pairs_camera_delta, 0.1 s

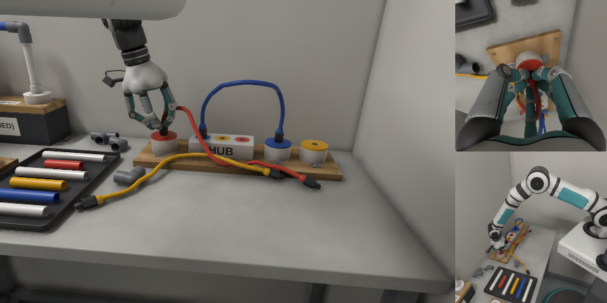R -171 -73 738, 21 86 47, 91 -34 22, 22, tips 0 -19 145, 15 -5 145, 13 14 145, -13 15 145, -15 -5 145. Base. Camera 321, 4 -92 -39

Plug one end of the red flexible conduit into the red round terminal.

position x=-1 y=+3 z=+1 rotation rx=-0.4 ry=-0.2 rz=+0.5 grip=+17 thumb thumb_x=+0 thumb_y=-8 thumb_z=+1 index index_x=+10 index_y=-4 index_z=+2 middle middle_x=+4 middle_y=+9 middle_z=+2 ring ring_x=-4 ring_y=+8 ring_z=+2 little little_x=-11 little_y=-3 little_z=+2 | base forward=+0 left=+0 turn_left=+0.0
